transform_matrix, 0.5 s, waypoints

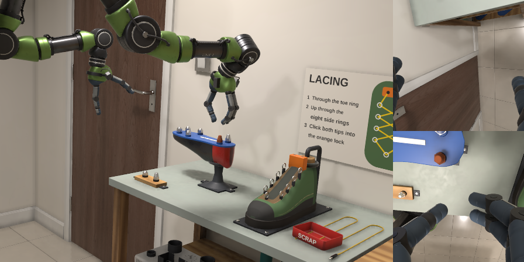R 613 -137 1038, 0 0 -100, 55 -84 0, 25, tips 0 -22 145, 12 21 146, -12 21 146. L 362 263 1037, 53 8 -85, -84 -13 -53, 126, tips 0 75 145, 12 -74 147, -12 -74 147. Base. Camera -61 -1501 1287, 39 90 -19, 92 -39 6
right matrix: 0.837 0.548 -0.004 0.613 0.548 -0.837 0.002 -0.137 -0.002 -0.004 -1.000 1.038; gripper: 0.025; thumb: 0.000 -0.022 0.145; index: 0.012 0.021 0.146; middle: -0.012 0.021 0.146
left matrix: 0.150 -0.837 0.526 0.362 -0.989 -0.128 0.078 0.263 0.001 -0.532 -0.847 1.037; gripper: 0.126; thumb: 0.000 0.075 0.145; index: 0.012 -0.074 0.147; middle: -0.012 -0.074 0.147
base: 0.000 0.000 0.000

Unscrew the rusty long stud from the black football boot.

right matrix: 0.836 0.548 -0.007 0.616 0.548 -0.836 0.002 -0.137 -0.005 -0.005 -1.000 1.036
left matrix: 0.150 -0.837 0.526 0.365 -0.989 -0.128 0.078 0.263 0.002 -0.531 -0.847 1.035
base: 0.026 -0.001 0.086
